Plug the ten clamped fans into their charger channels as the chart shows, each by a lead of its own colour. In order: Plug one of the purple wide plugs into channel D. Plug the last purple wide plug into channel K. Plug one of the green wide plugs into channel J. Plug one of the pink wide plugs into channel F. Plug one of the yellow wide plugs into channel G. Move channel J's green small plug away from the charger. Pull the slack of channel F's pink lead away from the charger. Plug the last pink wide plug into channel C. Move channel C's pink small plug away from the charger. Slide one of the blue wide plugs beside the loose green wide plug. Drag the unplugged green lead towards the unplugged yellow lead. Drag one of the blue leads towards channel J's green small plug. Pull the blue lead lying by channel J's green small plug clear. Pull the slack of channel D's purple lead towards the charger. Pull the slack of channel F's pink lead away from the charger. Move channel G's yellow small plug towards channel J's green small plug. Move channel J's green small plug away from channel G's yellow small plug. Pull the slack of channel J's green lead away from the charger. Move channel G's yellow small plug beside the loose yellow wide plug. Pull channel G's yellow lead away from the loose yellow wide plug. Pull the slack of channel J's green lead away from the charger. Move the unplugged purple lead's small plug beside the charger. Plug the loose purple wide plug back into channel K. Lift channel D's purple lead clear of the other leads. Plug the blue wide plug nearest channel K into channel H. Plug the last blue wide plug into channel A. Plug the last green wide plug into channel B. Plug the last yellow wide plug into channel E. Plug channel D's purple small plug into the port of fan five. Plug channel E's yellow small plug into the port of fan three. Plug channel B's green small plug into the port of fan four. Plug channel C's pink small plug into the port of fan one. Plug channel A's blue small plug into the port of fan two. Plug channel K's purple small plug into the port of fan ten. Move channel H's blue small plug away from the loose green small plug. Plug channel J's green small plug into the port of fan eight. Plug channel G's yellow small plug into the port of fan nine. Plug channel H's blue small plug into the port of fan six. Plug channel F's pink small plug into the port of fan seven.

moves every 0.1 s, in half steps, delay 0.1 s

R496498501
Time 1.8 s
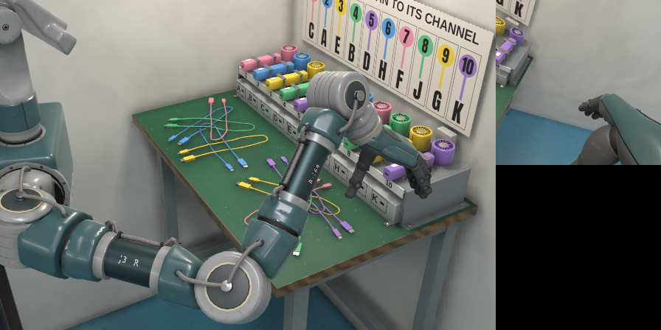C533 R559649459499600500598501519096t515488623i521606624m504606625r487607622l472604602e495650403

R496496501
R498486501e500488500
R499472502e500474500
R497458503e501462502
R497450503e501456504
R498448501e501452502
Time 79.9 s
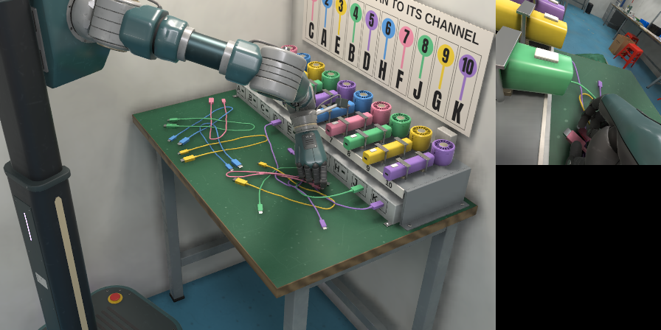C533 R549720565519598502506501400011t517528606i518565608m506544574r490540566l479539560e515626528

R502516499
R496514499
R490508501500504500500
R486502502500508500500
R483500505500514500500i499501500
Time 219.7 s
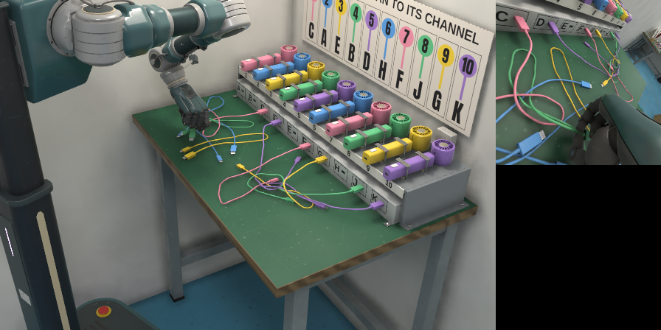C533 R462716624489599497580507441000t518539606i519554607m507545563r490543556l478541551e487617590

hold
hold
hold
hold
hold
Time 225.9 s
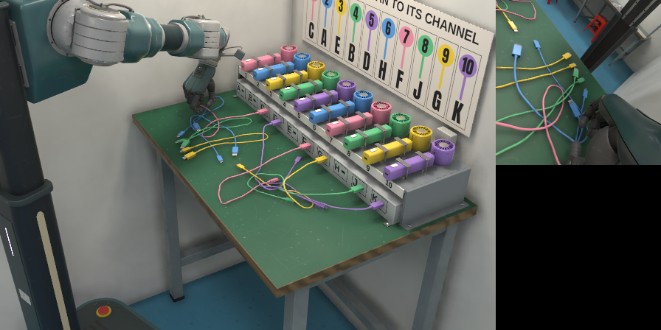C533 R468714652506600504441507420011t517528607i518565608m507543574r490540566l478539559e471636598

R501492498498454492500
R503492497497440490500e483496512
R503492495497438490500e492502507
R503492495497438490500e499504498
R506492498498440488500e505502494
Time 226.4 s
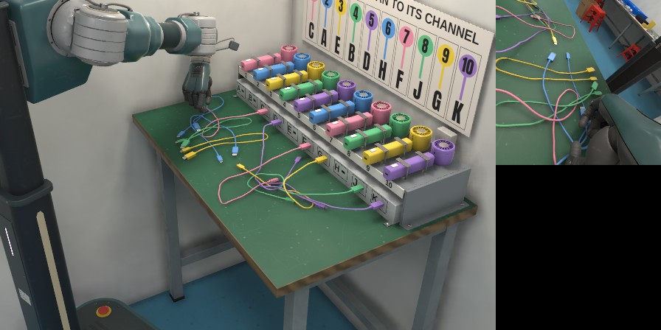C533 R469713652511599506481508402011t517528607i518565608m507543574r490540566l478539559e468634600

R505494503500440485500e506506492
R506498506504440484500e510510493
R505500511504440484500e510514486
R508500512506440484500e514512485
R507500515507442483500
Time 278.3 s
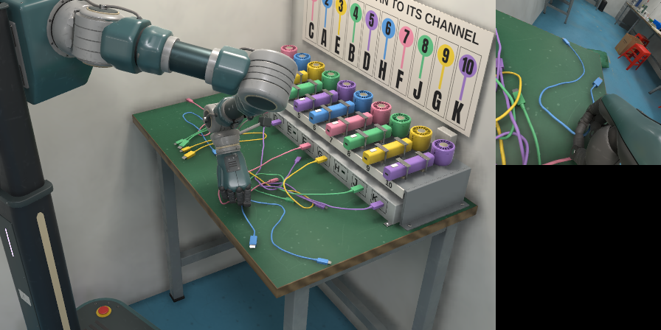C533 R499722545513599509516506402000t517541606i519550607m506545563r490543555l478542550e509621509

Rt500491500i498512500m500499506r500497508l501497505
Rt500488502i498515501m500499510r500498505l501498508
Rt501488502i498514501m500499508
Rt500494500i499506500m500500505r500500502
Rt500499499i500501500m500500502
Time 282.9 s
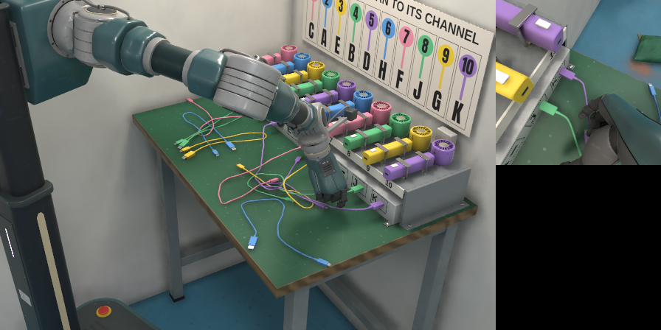C533 R551713546505585552544545422050t515502625i515591625m506544574r490540566l478539560e500612485

R491502492
R483500484t500500499
R478498477
R472498471
R469500468
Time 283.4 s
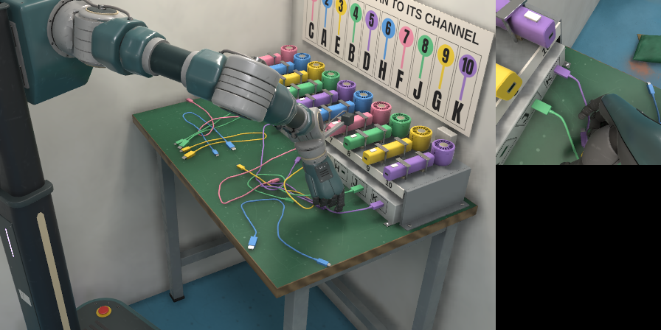C533 R549714543505585552544545422049t515503624i515590625m506544574r490540566l478539560e498612483

R467500466
R465498467
R461498468
R461500468
R463500467
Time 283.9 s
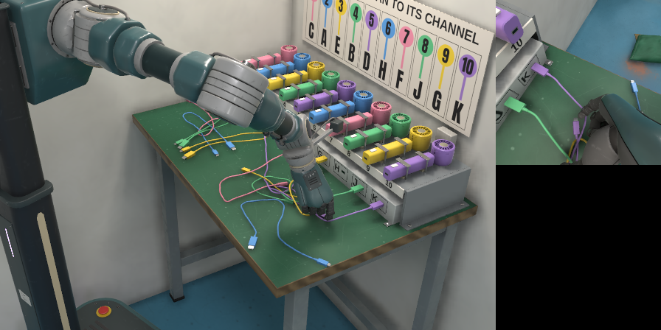C533 R542714535506585552544545422050t515503624i516591626m506544574r490540566l478539560e493610475

R467496466e472496471
R481484472i496499499
R497466478i495499499
R504442480i494500499
R504428480i494501499
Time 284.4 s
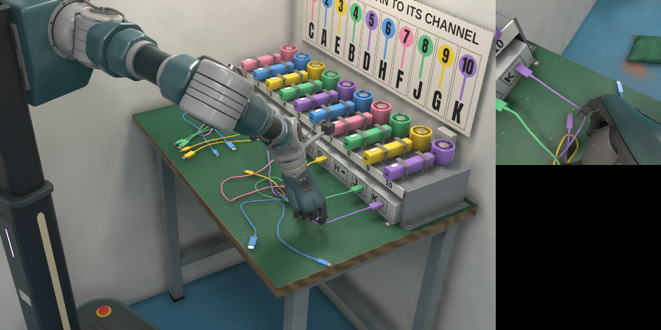C533 R538710528506585552545545423049t515503624i518590625m506544574r490540566l478539560e486608468

R502446485i495501500
R498476492i495501500e488506487
hold
R495498497
hold
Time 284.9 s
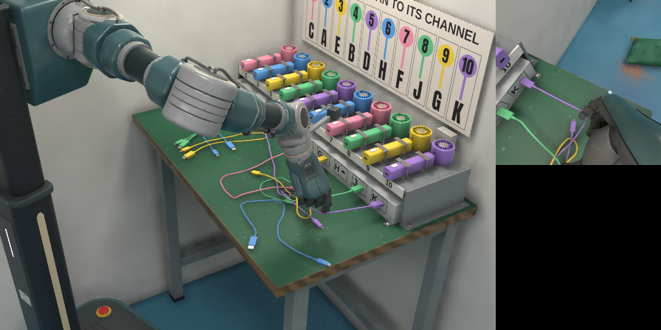C533 R539700526505585553545545423050t515503624i514591626m506544574r490540566l478539560e481608463

hold
hold
hold
Ri497501499
hold
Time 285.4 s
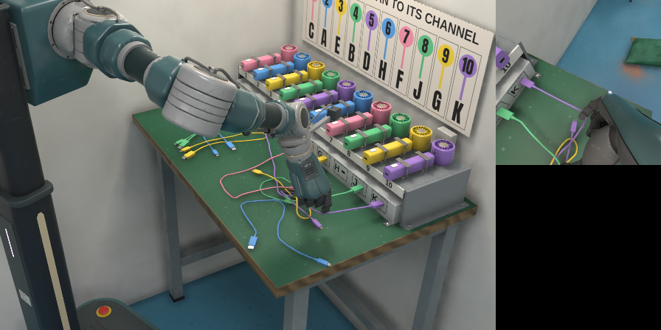C533 R539701526505585553545545423050t515503624i514590626m506544574r490540566l478539560e480608463

hold
hold
Ri498501499
hold
hold
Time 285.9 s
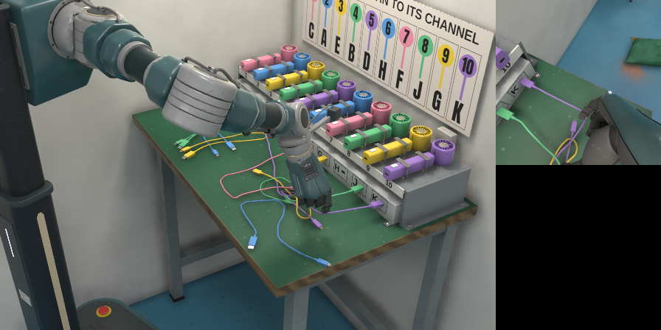C533 R539701526505585553545545423050t515503624i514591625m506544574r490540566l478539560e480608463

hold
hold
Ri497500500
hold
hold
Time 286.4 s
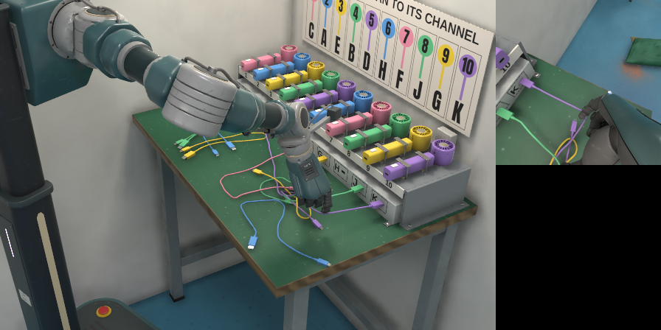C533 R539701526505585553545545423050t515503624i515591625m506544574r490540566l478539560e480608463

hold
hold
Ri497501500
hold
hold
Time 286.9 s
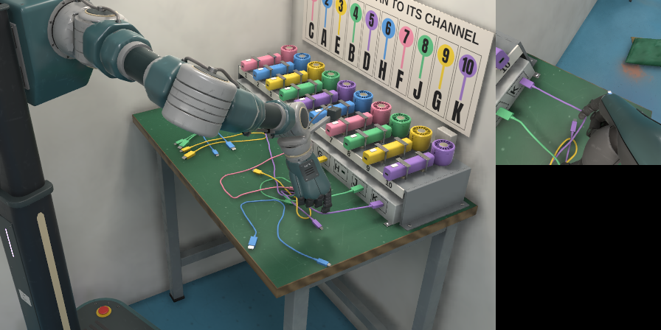C533 R539701526505585553545545423050t515503624i515591625m506544574r490540566l478539560e480608463

hold
hold
hold
hold
hold
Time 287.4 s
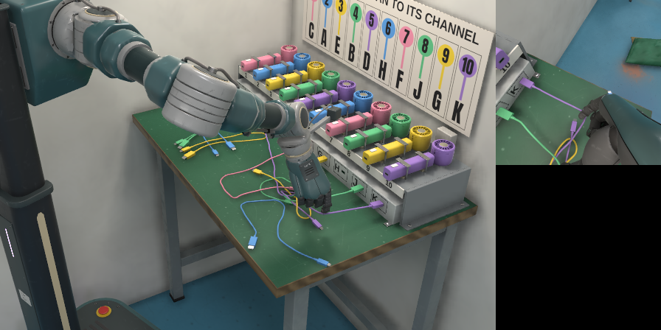C533 R539701526505585553544545423050t515503624i515591626m506544574r490540566l478539560e480608463

Ri498500499
hold
R494504495
R492518488
R490530482
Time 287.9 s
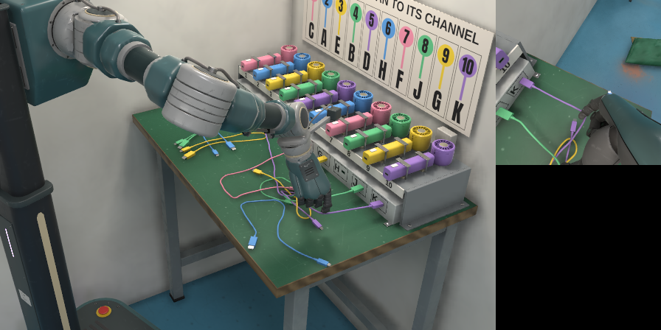C533 R539701526505585553544545423050t515503624i515590625m506544574r490540566l478539560e480608463

R487536479498502501500
R485534479i496501500
R484530482
R492524488i499500500
R503520495i502499500
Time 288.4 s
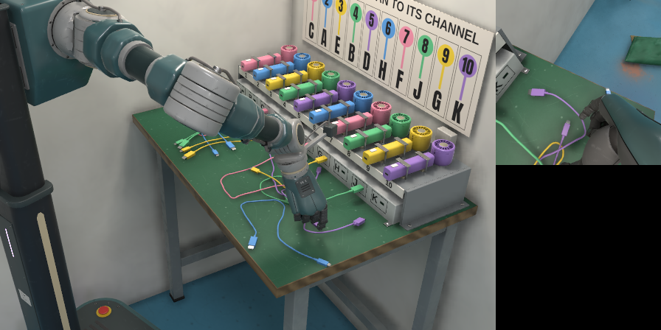C533 R537709521505585552544545422050t515503624i512591625m506544574r490540566l478539560e481607464

R511512501
R517502507i502500500
R518490511498502499500
R517474516491510498500
R512462517487520498500
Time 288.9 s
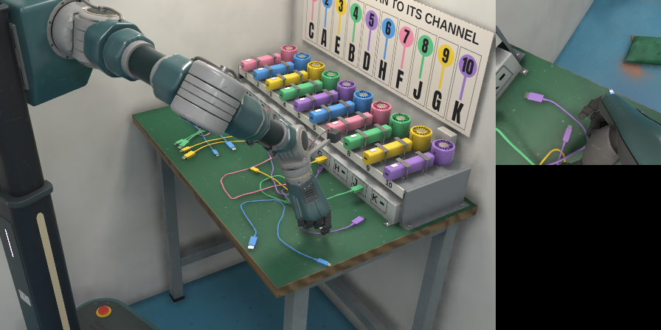C533 R540711521506586552543544422050t515503624i515591625m506544574r490540566l478539560e484608466

R508452519482526497500
R505456515484524496500
R501474510491514497500
R499492502496504499500
hold
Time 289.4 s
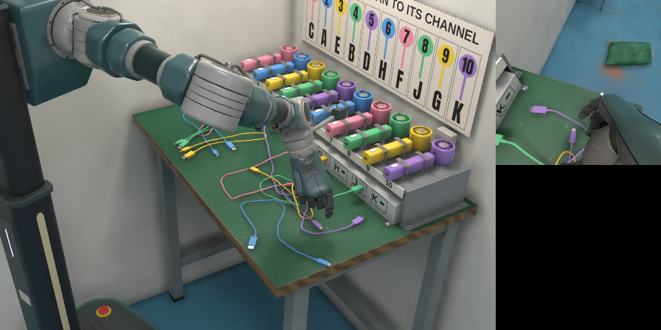C533 R543702525516591539530534411050t515503624i515591625m506544574r490540566l478539560e488609470

hold
R460508514492500502500t500503498i500495493
R423518528483502505500t500507492i500489485
R400524536477502507500t501512484i501489484
R400526535477502507500t500510485i501490489
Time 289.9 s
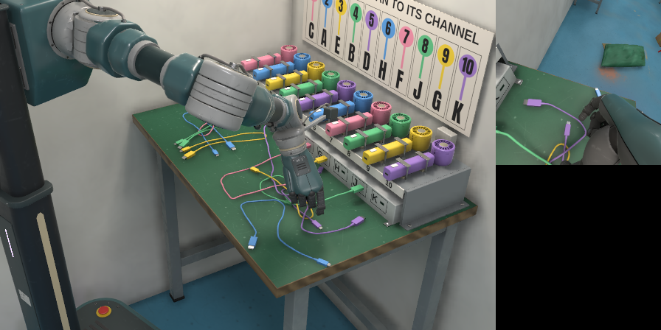C533 R538704526514592536529530409045t516505623i515586621m506544574r490540566l478539560e490609472

R402526534478502509500t500510490i501490496e544516556
R404526533478502509500t500510496i501490499e550518568
R404526533478502509500t501511499i500495500e550522581
R409522532479502506500t501507500i500498500e546522582
R439514519485502505500t500500499i501496498m500500499r500500499l501500499e527520555
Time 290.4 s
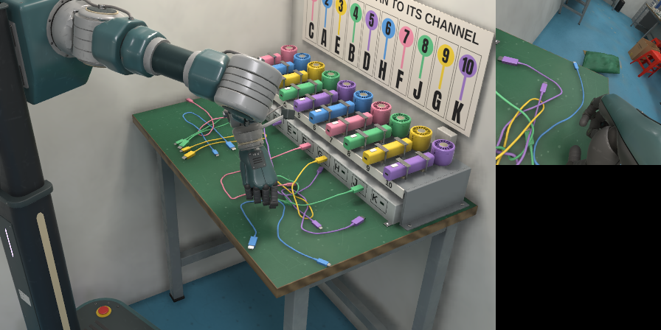C533 R510711535508599514526512404017t516524606i517568607m506544574r490540566l478539560e501614488

R475504508t500494500i500498500m500500501r500500501l501500500e510506520
Rt500499500i500498501m500500501r500500501
Rt501503500m500500501
R498500501
R498500509502498499500t500503499i500496498r500500499
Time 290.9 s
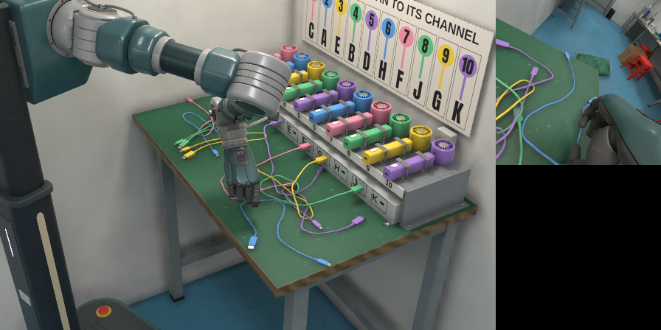C533 R503713537506600507525506403014t517525606i517566608m506543574r490540567l479539560e505616495

R499504538502492493500t500501501i500500499
R501506571504488486500t500501501i500501500
R501508592505486482500
R501508587505486482500
R498504555502490487500
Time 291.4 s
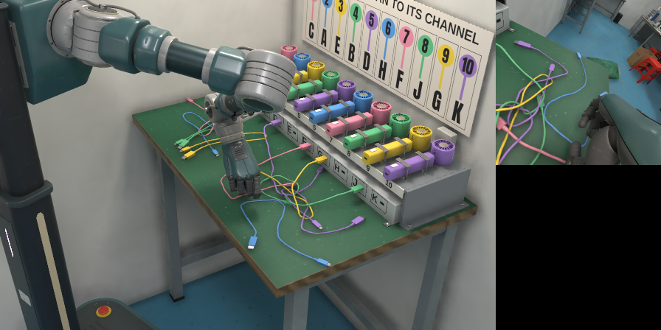C533 R503714547512599510531506405012t517528607i518565607m506543574r490540566l479539560e509620507

R498500520
hold
hold
R502520501
R505540503
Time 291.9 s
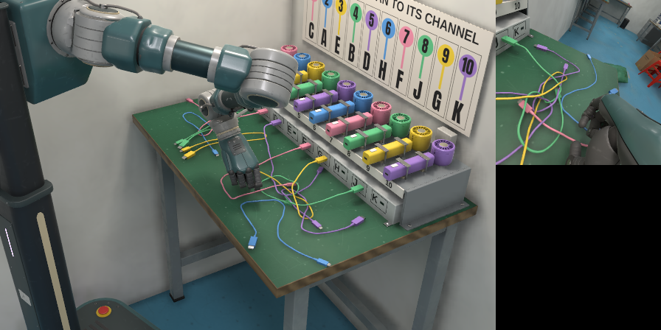C533 R504715556518598512536505407011t517528607i518566608m506543574r490540566l479539560e510622514

R505542503
R502530499501500502500
R498520501
R498514499
hold
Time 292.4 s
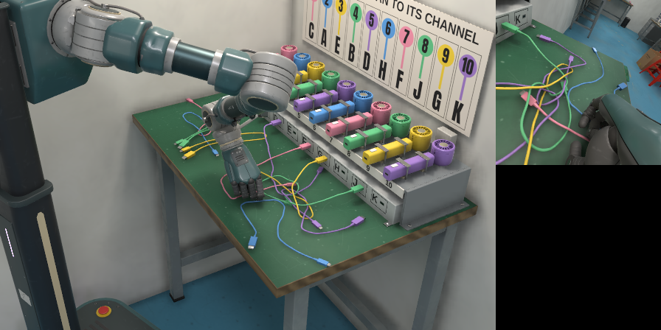C533 R505723556518598512536505407011t517528607i518566607m506543574r490540566l479539560e510626517

hold
Rt500503500i500499502
Rt500505500i500496501
R496506501
Ri500496501
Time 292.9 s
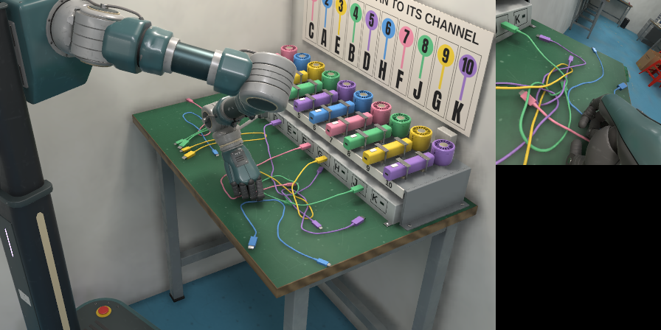C533 R505724556518598512536504407007t517531607i518564607m506543574r490540566l479539560e510626517

Ri500496501
Rt500501500
Rt500502500i500496501
Rt500503500
Ri500496501
Rt500502500i500495501
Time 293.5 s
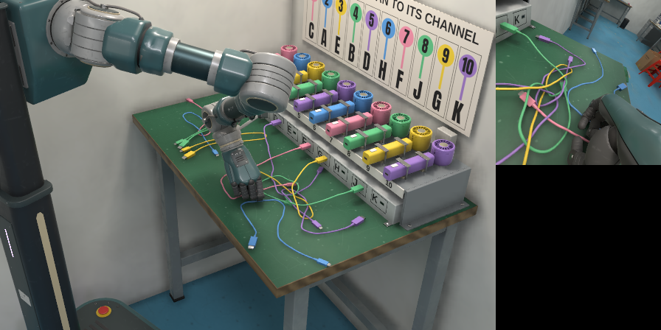C533 R506723556518598511536504407003t517535607i518563607m506543574r490540566l479539560e510626517

hold
Rt500501500
Rt500501500i501495500
Rt500502500
hold
Ri500495501
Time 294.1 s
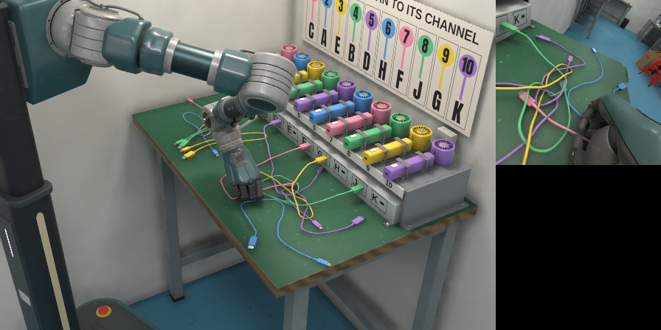C533 R505723556518598511536504407000t518538607i519559608m506543574r490540566l479539560e510626517

Rt500501500i499500500
Rt500503500
Rt500503500i500501500
Rt500503500i500501501
Rt500503500
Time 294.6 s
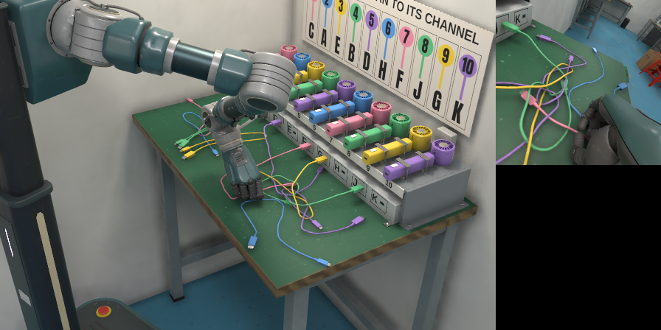C533 R505724556518598512536504407000t518541606i518560607m506544575r490540566l479539560e510626517

Rt500503500
Rt500503500i500501501
Rt500503500
Rt500499500
Rt501505496i501493497m500500498r500500499l500500498
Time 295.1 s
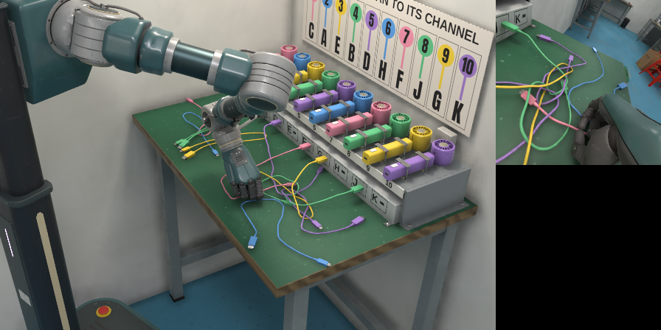C533 R505724556518598512536505407000t518545606i519561607m506544575r490540566l479539560e510626517

Rt502512491i502486493m500500497r500500497
R498506501t503517487i503482490m500500497l500500497
Rm500500497r500500497
Rm500500497r500500497l501500498
Rm500500497r500500497l501501498
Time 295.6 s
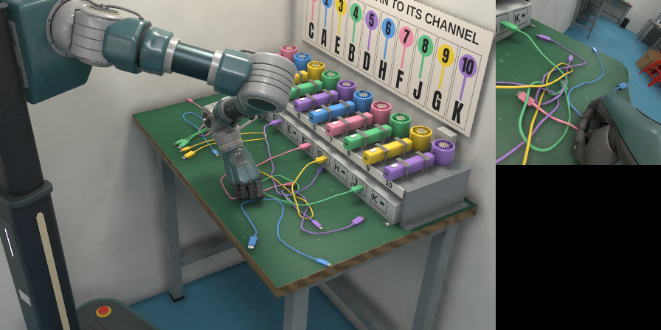C533 R505724556518598512536504407000t518546605i519559606m506544570r490540562l479540557e510626517

Rm500500497r500500497l501501498
R499504502m500500497r500500497l500500498
R496500501m500500497l500500498
R492496500m500500497r500501498l500500498
R482494497m500500497l500501498
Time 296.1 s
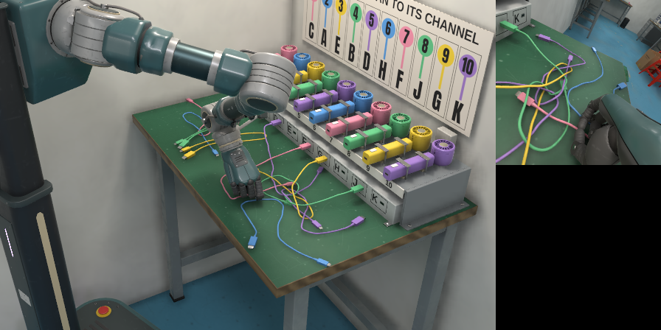C533 R505724556518598512536505407000t519546605i519559606m506544566r490540558l479540553e510626517

R475494493m500501498r499501499
R469496488r499501499l500501499e500498500
R469498488t502514490i502487493m500501499r500501499l500501499
R467498489t501510494i501491496m500501498r500501498l500501498
R469498488t501507495i501493497m500501499l500501499
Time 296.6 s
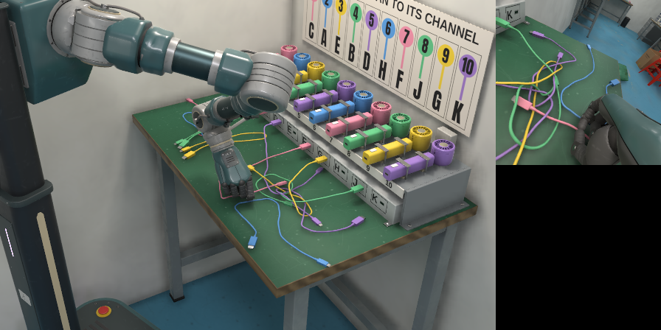C533 R499723554517598512536505407000t518546605i518558606m506545563r490542557l478542551e510626517

R469498488r500501499
R469498488t501508495
R467498489
R470498490
R481500493
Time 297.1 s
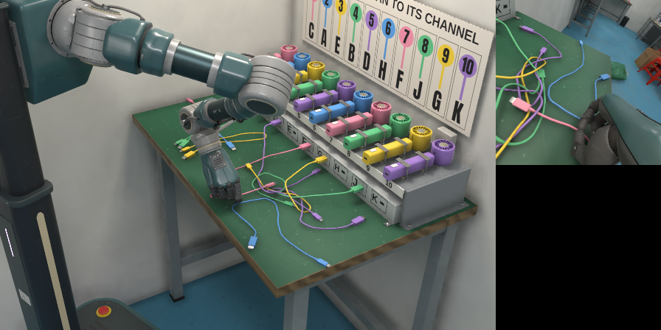C533 R492722551517598512536505407000t518545606i518558607m506546562r490543555l478543550e509628517

hold
hold
hold
hold
hold
